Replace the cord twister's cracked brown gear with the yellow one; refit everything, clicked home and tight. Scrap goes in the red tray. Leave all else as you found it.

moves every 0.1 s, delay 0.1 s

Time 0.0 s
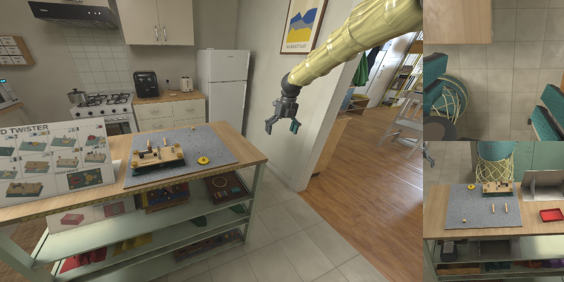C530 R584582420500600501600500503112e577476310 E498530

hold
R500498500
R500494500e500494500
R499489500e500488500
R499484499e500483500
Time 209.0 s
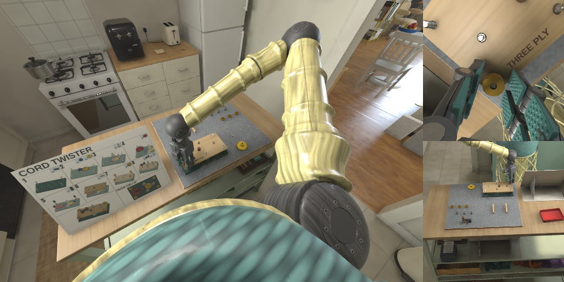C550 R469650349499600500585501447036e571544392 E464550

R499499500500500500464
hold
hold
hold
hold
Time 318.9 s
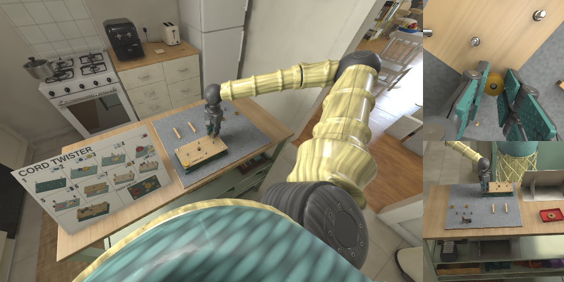C550 R502650397499600500428499569023e616558374 E464550

R500499500500550499500
R500499501500550500500e499500500
R500499501500549500500
R500499501500549499500e499502501
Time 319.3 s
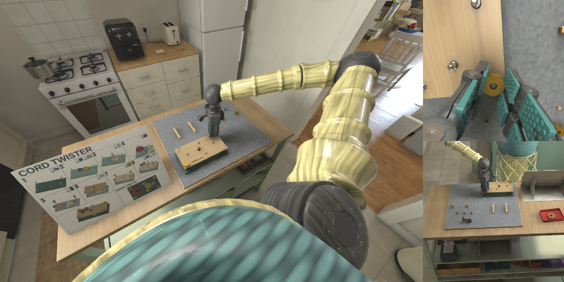C550 R502650397499600500496500600023e616558374 E464550

R500499501500550499500
R500499501500550500500
R500499501500550500500
R500499501500550499500e498501501
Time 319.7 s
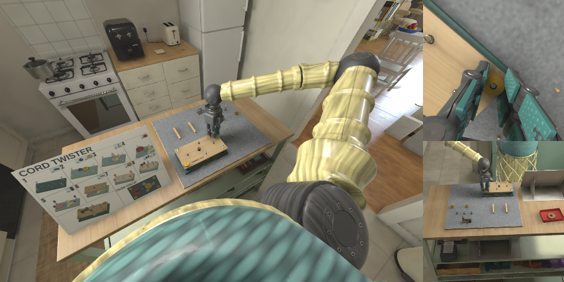C550 R502650397499600500565501576023e616559374 E464550

R500499501500550499500
R500499501500550500500
R500499500501550500500e499501500
R500499500501549499500
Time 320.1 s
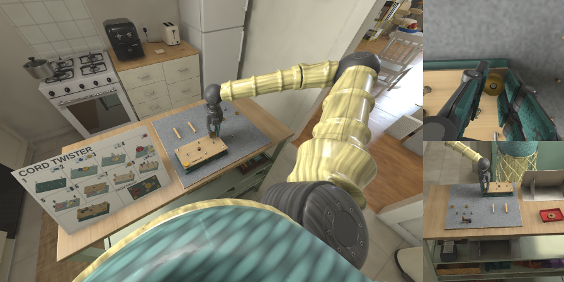C550 R502650397499600500600501510023e616559374 E464550

R500499501500549500500
R500499501500550500500e499501500
R500499501500550499500
R500499501500549499500
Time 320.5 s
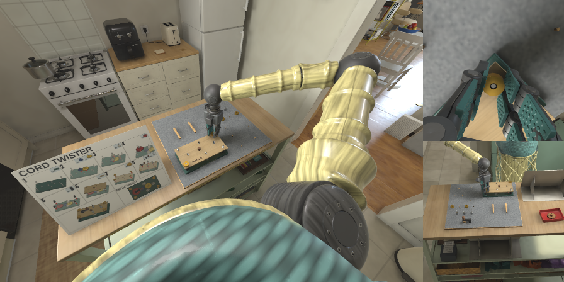C550 R502650397499600500579501438023e616559374 E464550

R500499500500543499500e501501500
R500499500500525499500
R500499500500508500513
hold
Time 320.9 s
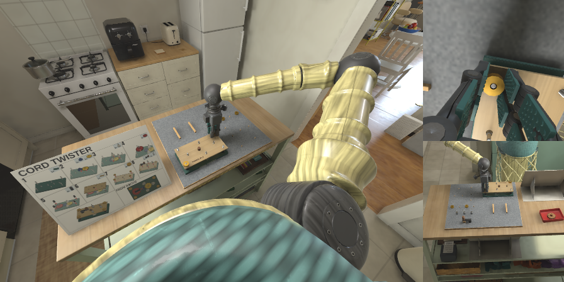C550 R502650397499600500539500408023e616559374 E464550

hold
R499500500500499499500
R499500500500493499500
R499500499500475500500
